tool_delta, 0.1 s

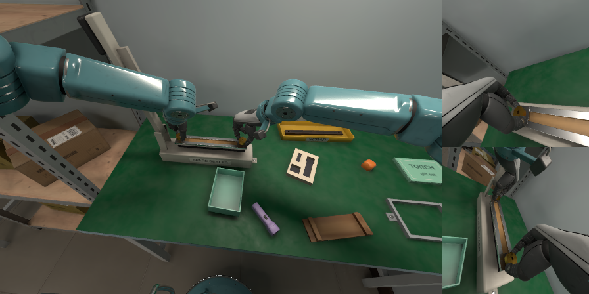R 74 404 389, 0 100 0, -63 1 78, 9, tips 13 30 124, 16 65 125, 6 43 69. L -141 403 412, 0 100 0, 62 0 -79, 10, tips 16 -29 124, 16 -64 125, 7 -44 68. Base. Camera 513, 0 75 66, 100 0 0

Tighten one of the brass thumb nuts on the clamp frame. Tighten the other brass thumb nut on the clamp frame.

R501501499500500547491t504518494i502483494m500500498 L500499500500500546490t502482494i502517494m500500497 B500500500
